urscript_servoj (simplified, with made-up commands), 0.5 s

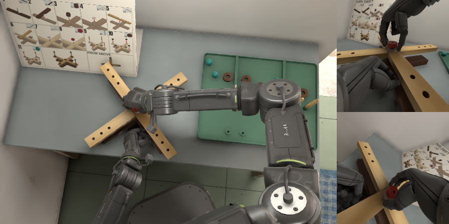R joints 50 36 -87 96 35 -40 34, 482 -51 94, 0 1 -100, 74 67 1, 36, tips 13 15 105, 21 63 105, 5 63 105, -8 35 49, -18 34 44. L joints -1 13 -47 90 -20 -28 92, 403 -53 33, 15 -68 -71, -98 -20 0, 0, tips 15 -33 104, 14 -44 104, 6 -37 61, -8 -34 55, -18 -33 49. Torso joints 855. Base. Camera 186 -37 1130, 23 -10 -97, -40 -92 0
right: servoj([0.8789, 0.6206, -1.5173, 1.6713, 0.6039, -0.7035, 0.5920])
right: rq_move(141)
right: set_thumb([0.013, 0.015, 0.105])
right: set_index([0.021, 0.063, 0.105])
right: set_middle([0.005, 0.063, 0.105])
right: set_ring([-0.008, 0.035, 0.049])
right: set_little([-0.018, 0.034, 0.044])
left: servoj([-0.0227, 0.2267, -0.8214, 1.5728, -0.3476, -0.4911, 1.6086])
left: rq_move(255)
left: set_thumb([0.015, -0.033, 0.104])
left: set_index([0.014, -0.044, 0.104])
left: set_middle([0.006, -0.037, 0.061])
left: set_ring([-0.008, -0.034, 0.055])
left: set_little([-0.018, -0.033, 0.049])
set_torso([0.855])
set_base([0.000, 0.000, 0.0000])

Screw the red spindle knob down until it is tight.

right: servoj([1.0695, 0.5088, -1.6441, 1.2754, 1.9125, -0.7804, -1.2061])
right: rq_move(139)
right: set_index([0.020, 0.064, 0.105])
right: set_ring([-0.009, 0.034, 0.055])
right: set_little([-0.018, 0.033, 0.049])
left: servoj([-0.0217, 0.2218, -0.8214, 1.5557, -0.3514, -0.4857, 1.6091])
left: set_thumb([0.013, -0.032, 0.104])
left: set_index([0.013, -0.046, 0.105])
left: set_middle([0.006, -0.037, 0.060])
set_torso([0.856])
set_base([0.000, 0.000, 0.0003])
